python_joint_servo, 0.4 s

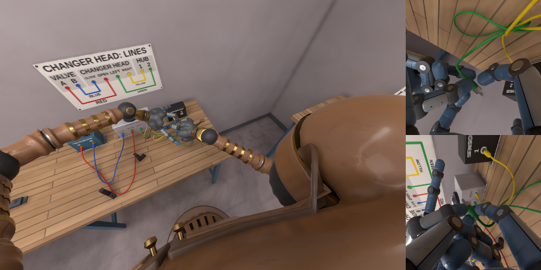R joints 91 35 -118 129 11 -43 -109, 658 -107 157, 82 43 -39, -57 56 -60, 0, tips 0 28 136, 18 0 182, 0 -25 92, -9 -1 178. L joints 32 79 -104 95 105 -38 -54, 679 -112 152, 0 -70 -71, 24 69 -68, 25, tips 0 22 163, 137 0 165, 0 -22 163, -139 0 163. Torso joints 394. Base. Camera 102 -33 809, 52 -25 -81, -44 -90 0
right.servo_j([1.590, 0.618, -2.058, 2.252, 0.199, -0.748, -1.900])
right.gripper.move(0.000)
right.move_thumb(0.000, 0.028, 0.136)
right.move_index(0.018, 0.000, 0.182)
right.move_middle(0.000, -0.025, 0.092)
right.move_ring(-0.009, -0.001, 0.178)
left.servo_j([0.551, 1.381, -1.819, 1.651, 1.837, -0.664, -0.941])
left.gripper.move(0.025)
left.move_thumb(0.000, 0.022, 0.163)
left.move_index(0.137, 0.000, 0.165)
left.move_middle(0.000, -0.022, 0.163)
left.move_ring(-0.139, 0.000, 0.163)
torso.move(0.394)
base.move(0.000, 0.000, 0.000)

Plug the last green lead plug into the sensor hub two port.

right.move_thumb(0.000, 0.034, 0.122)
right.move_index(0.005, -0.001, 0.177)
right.move_middle(0.000, -0.023, 0.104)
right.move_ring(0.003, -0.001, 0.170)
left.servo_j([0.582, 1.394, -1.804, 1.677, 1.846, -0.685, -0.944])
left.move_index(0.145, 0.000, 0.158)
left.move_ring(-0.146, 0.000, 0.157)
